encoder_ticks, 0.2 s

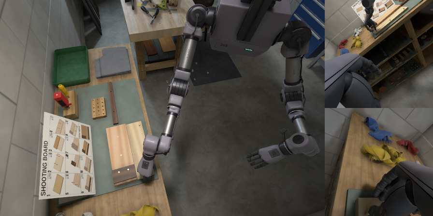R joints 42 2 36 1 -41 1, 690 -299 58, 0 0 -100, 100 -4 0, 17, tips 15 30 124, 22 61 125, 5 62 125, -11 40 66, -27 38 59. L joints 15 27 85 -121 84 117, 489 249 162, 0 0 -100, -47 88 0, 88, tips 15 5 124, 25 -98 126, 5 -98 125, -15 -99 122, -38 -94 107. Torso joints 780. Base. Camera 856 -208 1109, -49 -10 -87, -24 97 2
2522,2073,2463,2064,1576,2054,17,15,30,124,22,61,125,5,62,125,-11,40,66,-27,38,59,2219,2350,3016,674,3001,3379,88,15,5,124,25,-98,126,5,-98,125,-15,-99,122,-38,-94,107,780,0,0,2048

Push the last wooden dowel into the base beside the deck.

2507,2071,2459,2062,1595,2056,14,15,33,124,21,61,125,5,62,125,-11,40,66,-27,37,60,2217,2351,3018,675,3002,3381,88,15,4,125,25,-98,126,5,-98,126,-15,-99,122,-39,-96,106,779,0,0,2048
